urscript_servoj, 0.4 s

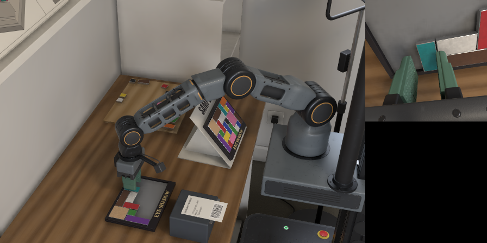R joints -33 56 60 0 64 36, 559 330 41, 0 0 -100, 5 100 0, 27. Torso joints 415. Base. Camera 110 1479 1111, 20 -80 -57, -97 -25 1
servoj([-0.5837, 0.9771, 1.0487, -0.0016, 1.1114, 0.6319])
rq_move(181)
set_torso([0.415])
set_base([0.000, 0.000, 0.0000])

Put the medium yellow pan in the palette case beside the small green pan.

servoj([-0.4673, 0.8713, 1.1727, -0.0022, 1.0937, 0.7570])
